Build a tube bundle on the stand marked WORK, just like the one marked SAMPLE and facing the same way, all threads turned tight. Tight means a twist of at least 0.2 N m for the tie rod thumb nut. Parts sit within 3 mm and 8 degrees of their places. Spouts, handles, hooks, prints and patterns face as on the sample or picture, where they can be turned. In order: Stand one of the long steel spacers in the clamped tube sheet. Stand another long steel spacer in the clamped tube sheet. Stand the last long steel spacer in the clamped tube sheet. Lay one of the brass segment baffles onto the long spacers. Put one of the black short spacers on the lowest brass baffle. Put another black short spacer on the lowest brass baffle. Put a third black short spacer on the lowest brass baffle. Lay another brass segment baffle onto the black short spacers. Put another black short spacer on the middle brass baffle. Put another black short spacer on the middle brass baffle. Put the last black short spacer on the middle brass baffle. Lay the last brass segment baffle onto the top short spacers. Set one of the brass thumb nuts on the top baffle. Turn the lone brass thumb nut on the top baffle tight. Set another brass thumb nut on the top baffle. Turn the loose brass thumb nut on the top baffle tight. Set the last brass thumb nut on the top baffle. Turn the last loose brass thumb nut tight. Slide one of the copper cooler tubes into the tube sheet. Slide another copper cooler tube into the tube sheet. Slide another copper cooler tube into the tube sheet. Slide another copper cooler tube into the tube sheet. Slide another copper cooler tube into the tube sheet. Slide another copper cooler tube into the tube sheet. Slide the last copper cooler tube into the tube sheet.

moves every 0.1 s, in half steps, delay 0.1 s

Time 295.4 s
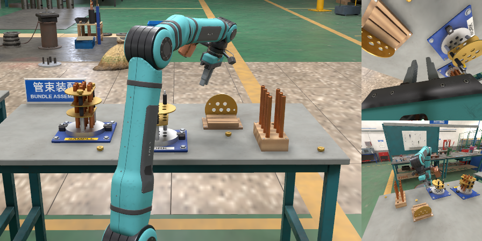C518 R521611721466594507459492409023

R591540590513454519500
R595540591513456517500
R597542591512460514500
R599542591510468512500
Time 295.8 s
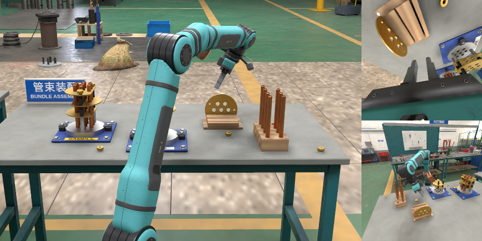C518 R536618735456590503484496401023

R587542581506478509500
R563538564503486505500
R539528542
R518514522502498500500
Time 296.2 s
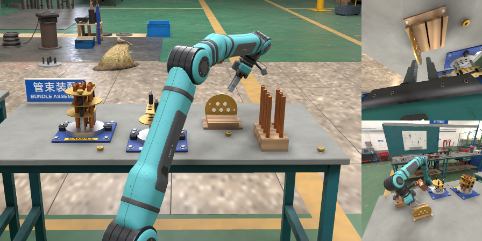C518 R551625749450587500499499400023

hold
hold
hold
hold
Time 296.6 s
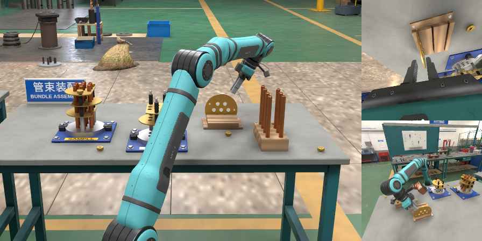C518 R553627752450587500500500400023

hold
R491512496
R482526497
R472540497
R470546497
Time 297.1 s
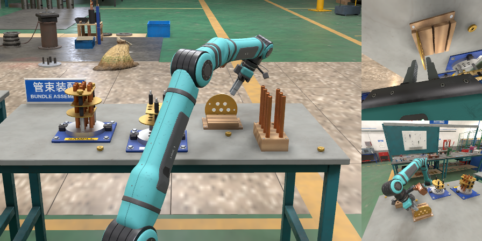C518 R552630752450587500500500400023

R472540497
R480530496
hold
R494506497
